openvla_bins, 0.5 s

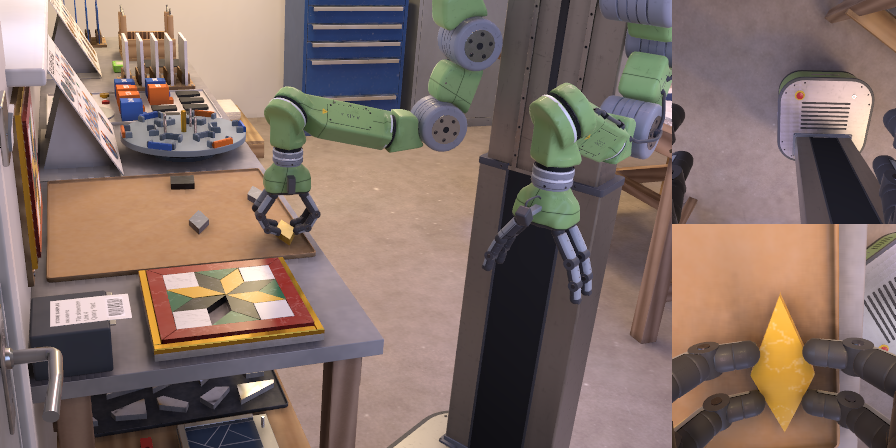R -102 16 1619, -5 92 40, 97 -5 23, 24, tips 18 -21 130, 18 19 131, -18 19 131, -18 -20 131. L 309 79 1225, -5 92 40, -76 -29 58, 126, tips 18 74 147, 18 -74 147, -18 -74 147, -18 74 147. Base. Camera 682, 5 -92 -40

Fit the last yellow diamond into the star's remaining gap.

122 115 88 128 135 132 20 128 128 128 128 128 128 128 127 127 128 129 127 128 128 128 128 128 128 255 128 128 128 128 128 128 128 128 128 128 128 128 128 128 128
